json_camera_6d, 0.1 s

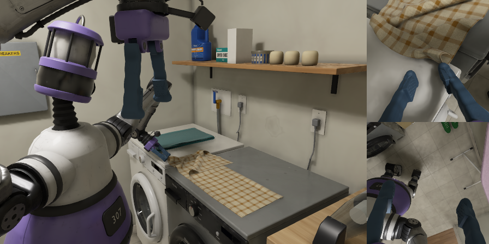R -50 -31 398, 3 96 26, -26 26 -93, 100. L -95 187 1452, 75 66 0, -23 26 -94, 35. Camera 582, -3 -96 -26
{"right": {"position": [-0.050, -0.031, 0.398], "rotation": [0.965, 0.036, -0.259, -0.260, 0.263, -0.929], "gripper": 0.100}, "left": {"position": [-0.095, 0.187, 1.452], "rotation": [0.623, -0.701, -0.347, -0.228, 0.262, -0.938], "gripper": 0.035}}

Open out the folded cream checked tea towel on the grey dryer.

{"right": {"position": [-0.051, -0.031, 0.398], "rotation": [0.965, 0.036, -0.260, -0.260, 0.263, -0.929], "gripper": 0.100}, "left": {"position": [-0.103, 0.167, 1.449], "rotation": [0.631, -0.697, -0.342, -0.220, 0.262, -0.940], "gripper": 0.035}}
